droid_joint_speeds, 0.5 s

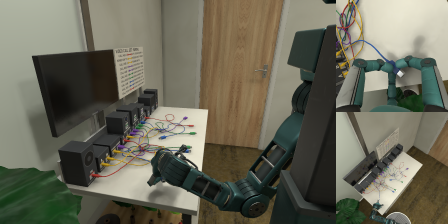R joints -111 22 105 -71 -96 -127, 94 450 47, 45 24 -86, -76 -40 -51, 11, tips 0 -6 129, 15 9 136, -15 9 137. Torso joints 547. Base. Camera -477 283 535, 91 22 -35, 23 -97 -1

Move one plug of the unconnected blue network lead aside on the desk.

[0.15, 0.52, -1.09, -0.15, -0.38, 0.71, 1.00, 0.000, 0.000, 0.000, 0.000, 0.000, 0.000, 0.000, 0.000, 0.000, 0.000, 0.000, 0.000, 0.000]
